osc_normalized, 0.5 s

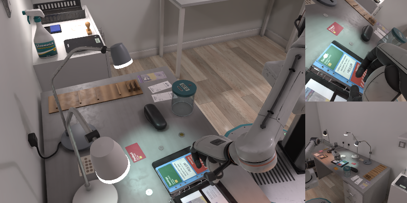R 606 363 59, 0 1 -100, 31 -95 0, 11, tips 24 44 154, 25 90 156, 9 62 105, -14 57 94, -30 55 85. Base. Camera 841 824 809, -10 -75 -66, -99 14 -1

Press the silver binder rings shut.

[0.017, -0.010, -0.250, -0.009, -0.007, 0.045, 0.84, 0.000, 0.000, 0.000, 0.000, 0.000, 0.000, 0.000, 0.000, 0.000, 0.000, 0.000, 0.000, 0.000, 0.000, 0.000, 0.000, 0.000, 0.000]
